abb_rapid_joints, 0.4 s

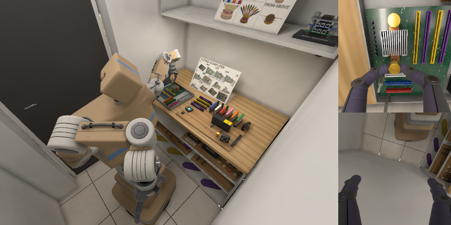R joints 152 4 -146 69 -85 72 35, 404 -243 379, 0 0 -100, 0 100 0, 126, tips 0 -74 146, 0 74 147. L joints 63 120 -113 43 -63 44 94, -146 761 89, 0 0 -100, -30 -95 0, 19, tips 0 18 146, 0 -18 146. Torso joints 479. Base. Camera 560 -347 953, -40 59 -70, 84 54 -3
T_ROB_R: MoveAbsJ [152.4,3.6,-145.8,68.7,-84.8,71.5,34.9], vmax, fine, tool0;
T_ROB_R: g_MoveTo 126.1;
T_ROB_R: Set_thumb [0.0,-74.4,146.1];
T_ROB_R: Set_index [0.0,73.6,146.7];
T_ROB_L: MoveAbsJ [62.7,120.0,-113.2,43.3,-62.9,43.9,93.8], vmax, fine, tool0;
T_ROB_L: g_MoveTo 18.5;
T_ROB_L: Set_thumb [0.0,17.6,145.6];
T_ROB_L: Set_index [0.0,-17.5,146.1];
Set_torso [479.3];
Set_base [0.0,0.0,0.0];

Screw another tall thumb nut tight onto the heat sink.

T_ROB_L: MoveAbsJ [63.4,120.5,-113.1,44.1,-63.0,42.9,93.8], vmax, fine, tool0;
T_ROB_L: g_MoveTo 3.8;
T_ROB_L: Set_thumb [0.0,9.3,142.4];
T_ROB_L: Set_index [0.0,-4.4,141.1];
Set_base [0.0,-0.1,0.0];
